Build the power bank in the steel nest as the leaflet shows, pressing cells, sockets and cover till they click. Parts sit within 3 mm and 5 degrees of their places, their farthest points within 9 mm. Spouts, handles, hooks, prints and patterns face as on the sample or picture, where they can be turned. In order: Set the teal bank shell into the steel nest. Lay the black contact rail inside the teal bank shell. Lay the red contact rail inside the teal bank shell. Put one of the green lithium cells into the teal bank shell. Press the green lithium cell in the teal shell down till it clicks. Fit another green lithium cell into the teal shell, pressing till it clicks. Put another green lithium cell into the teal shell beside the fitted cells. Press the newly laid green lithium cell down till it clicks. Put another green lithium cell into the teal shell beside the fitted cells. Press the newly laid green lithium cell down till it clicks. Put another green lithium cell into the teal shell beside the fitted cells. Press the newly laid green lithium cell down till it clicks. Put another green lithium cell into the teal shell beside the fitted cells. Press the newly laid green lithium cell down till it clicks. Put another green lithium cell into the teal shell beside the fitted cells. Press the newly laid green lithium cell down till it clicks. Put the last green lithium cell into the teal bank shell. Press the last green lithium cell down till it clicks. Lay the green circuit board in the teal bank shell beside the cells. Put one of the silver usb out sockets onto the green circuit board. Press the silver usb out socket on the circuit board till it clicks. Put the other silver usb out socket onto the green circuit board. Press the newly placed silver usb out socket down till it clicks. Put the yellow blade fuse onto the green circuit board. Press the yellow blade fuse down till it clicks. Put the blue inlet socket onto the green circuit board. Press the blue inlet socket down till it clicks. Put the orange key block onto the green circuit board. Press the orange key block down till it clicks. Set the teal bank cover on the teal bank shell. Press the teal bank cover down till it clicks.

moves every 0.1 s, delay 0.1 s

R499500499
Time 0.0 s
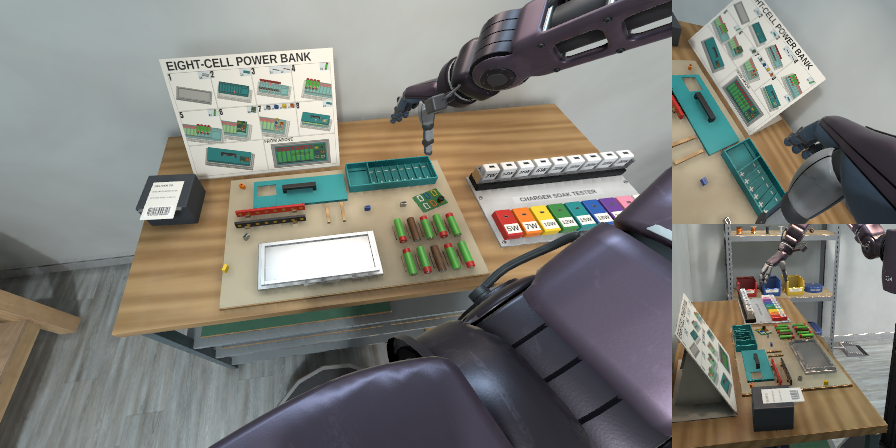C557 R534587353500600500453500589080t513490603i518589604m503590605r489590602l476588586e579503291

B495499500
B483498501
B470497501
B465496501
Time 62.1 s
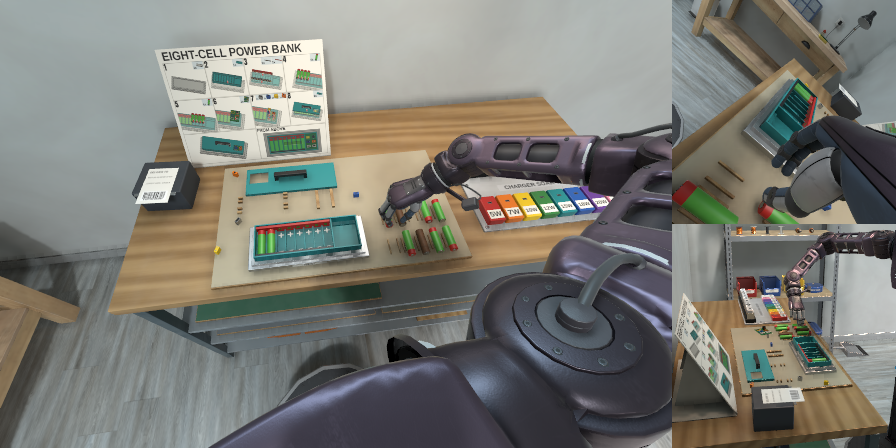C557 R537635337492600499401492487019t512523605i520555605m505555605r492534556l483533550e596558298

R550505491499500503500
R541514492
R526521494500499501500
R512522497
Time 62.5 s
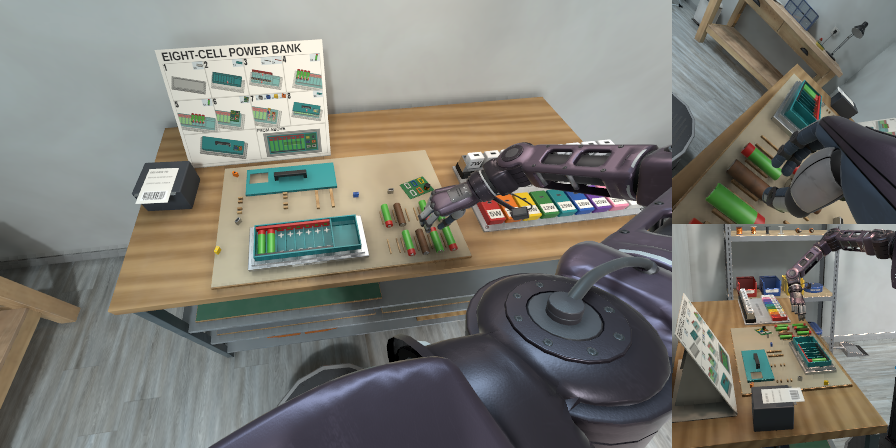C557 R557637334488599498402488487019t512523605i520555605m505555605r492534556l483533550e600555292

R503517499500500500500
R499509500
hold
hold
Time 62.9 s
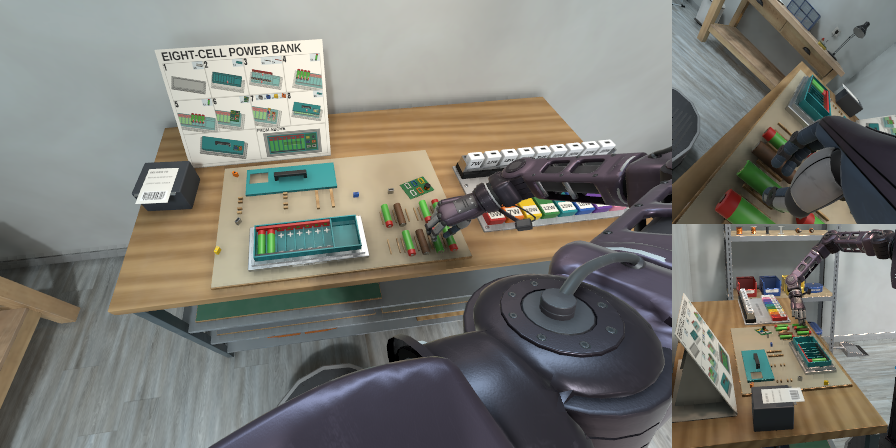C557 R561644333487599498402487487019t512523605i520555605m505555605r492534556l483533550e599558294

hold
hold
hold
R499499500
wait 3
R499505500
R499510500
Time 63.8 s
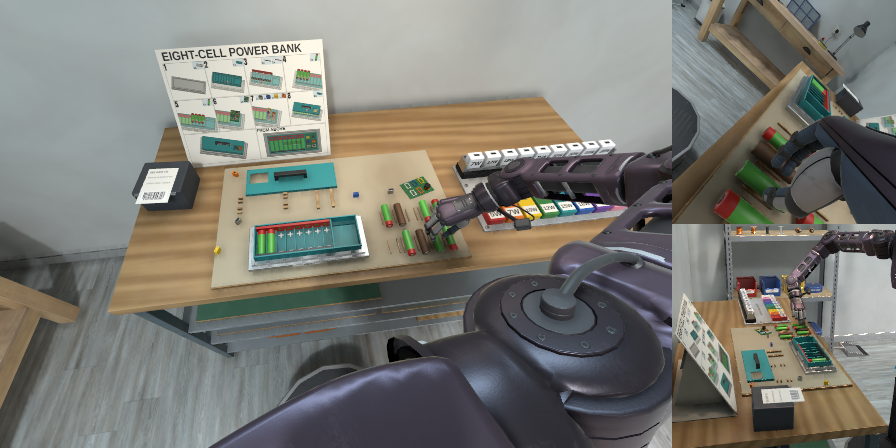C557 R561644333487599498402487487019t512523605i520555605m505555605r492534556l483533550e599558294

R500512499
R499511499500499500500
hold
hold
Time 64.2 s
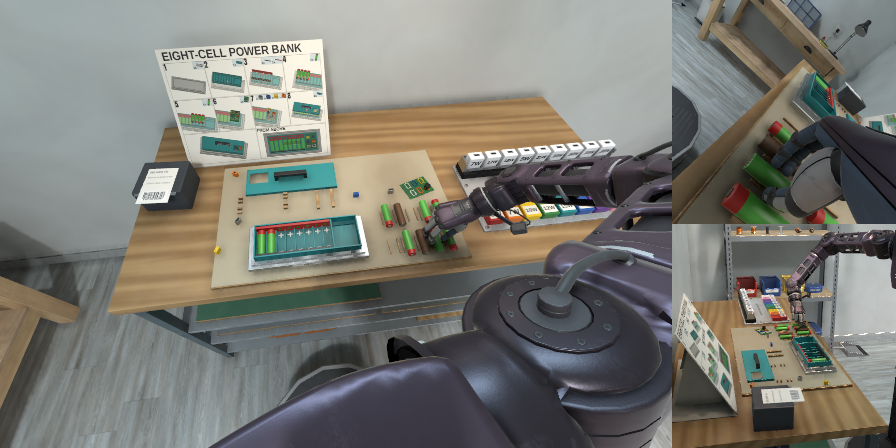C557 R561648333487599498402487486018t512524605i520555605m505555605r492534556l483533550e597560296

R500501499t500498500
hold
hold
Rt500499500i500495500m500496500
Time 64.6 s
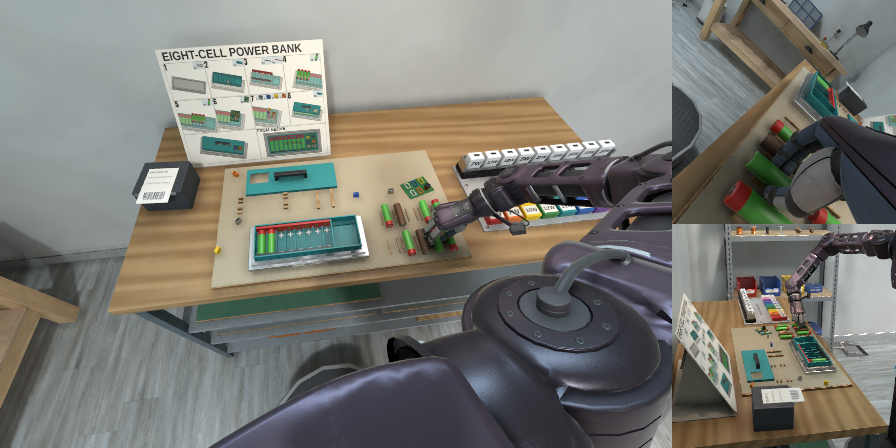C557 R561649333487599498402487486017t512525604i520555605m505555605r492534556l483533550e597560296

hold
Ri500495500m500496500
Rt501505499i499498499m500499499l500500499
Rt501512497i499495498m500496498r500500498l500500498
Rt502518494i499492497m500494497
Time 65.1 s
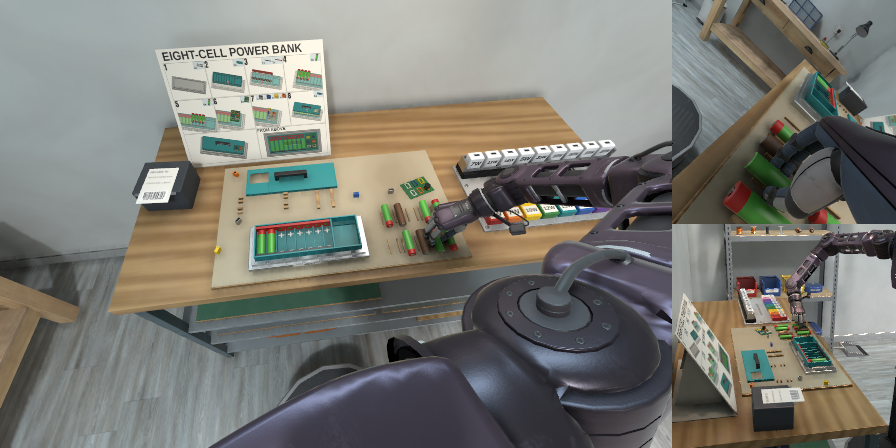C557 R561649333487599498402487486015t512525604i520553606m505553605r492534556l482533550e597560296

Ri499491497m500493497r500500497l501500498
Ri499490497m499492497l501500498
Rr500500498
Rr500500498l500500498
R499499500r500500498l500500498
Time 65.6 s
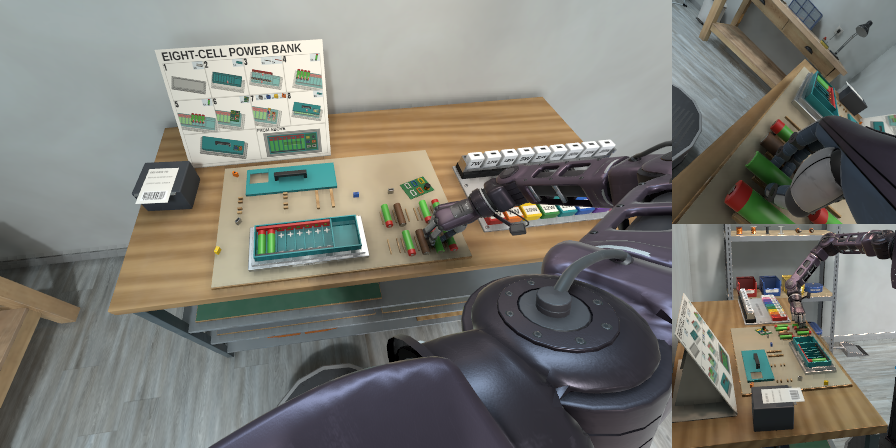C557 R561649333487599498402487486013t513527604i520553605m505553605r492534552l483533547e597560296

R499492500
R498483499r500500498l500500498
R492470499
R483462499
